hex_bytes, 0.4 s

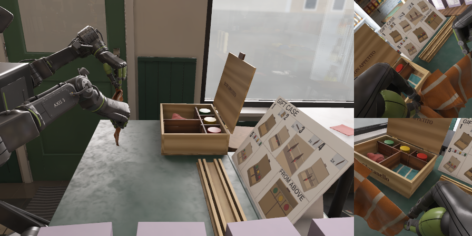R -189 377 832, -10 88 46, 95 -5 31, 0, tips 15 40 126, 17 53 126, 6 45 63, -10 43 56, -22 41 51. L -223 293 1009, 14 99 -7, -93 15 34, 0, tips 13 -42 124, 18 -55 127, 6 -45 63, -10 -43 56, -22 -42 51. Base. Camera 1347, 1 38 92, 100 -4 0

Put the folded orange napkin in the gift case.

7336617958A667570FFFF8008008008008008008008008008008008008008008008A88F39F37237EC87DFFF800800800800800800800800800800800800800800800800800800
